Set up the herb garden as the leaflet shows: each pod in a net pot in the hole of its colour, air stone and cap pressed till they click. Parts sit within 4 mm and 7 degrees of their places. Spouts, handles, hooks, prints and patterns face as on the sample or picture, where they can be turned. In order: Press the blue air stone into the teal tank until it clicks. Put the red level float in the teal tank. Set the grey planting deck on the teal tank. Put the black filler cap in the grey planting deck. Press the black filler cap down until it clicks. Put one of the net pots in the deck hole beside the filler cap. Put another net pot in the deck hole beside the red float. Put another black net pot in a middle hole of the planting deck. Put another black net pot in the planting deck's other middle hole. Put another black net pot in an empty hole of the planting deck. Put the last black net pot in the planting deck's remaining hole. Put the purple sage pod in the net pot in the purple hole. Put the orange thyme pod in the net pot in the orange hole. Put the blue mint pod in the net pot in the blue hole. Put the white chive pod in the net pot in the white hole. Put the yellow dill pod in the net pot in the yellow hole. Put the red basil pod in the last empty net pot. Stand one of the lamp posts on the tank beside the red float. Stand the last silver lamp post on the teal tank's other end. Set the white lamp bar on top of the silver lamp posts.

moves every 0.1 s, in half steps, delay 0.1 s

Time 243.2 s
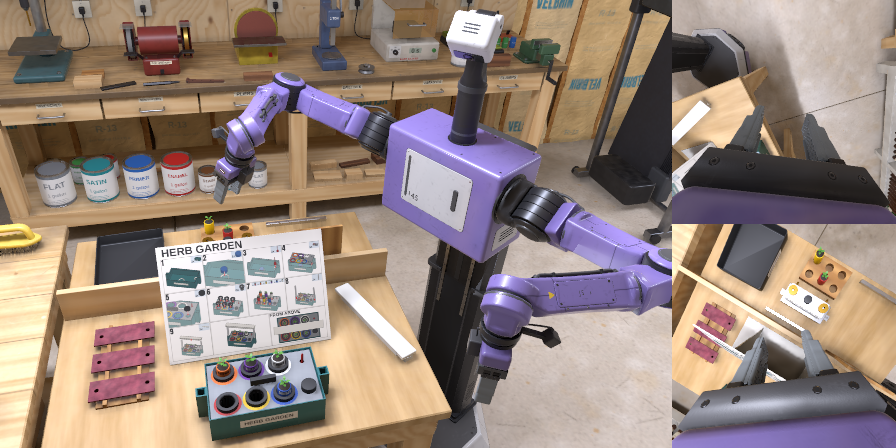C536 R434703555470593522559500580048e468660624 L576713417500600500475500403055e656665443

R453570610502556499500
R456578604502554499500
R457582601501552502500
R458582598501550502500
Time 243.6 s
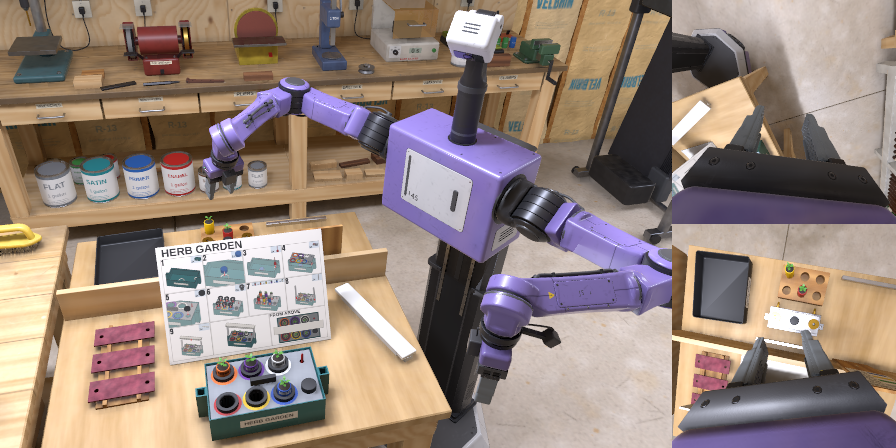C536 R425715575480593531583500555048e472667633 L576713417500600500475500403055e656665443

R458580598501550502500
R459580600500550500500
R458580598500550500500
R458582598500550500500
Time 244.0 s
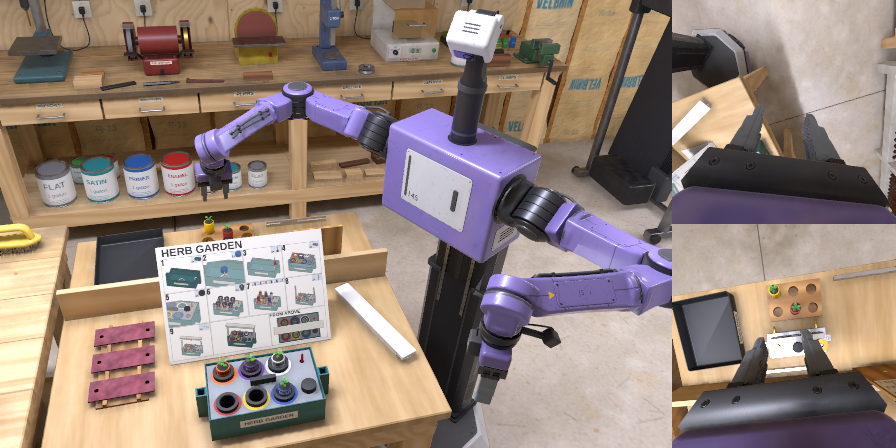C536 R418728590489593535595500531048e475672638 L576713417500600500475500403055e656665443

R459580595501550502500
R459580595501550502500
R459580593501548502500
R461582587501546502500
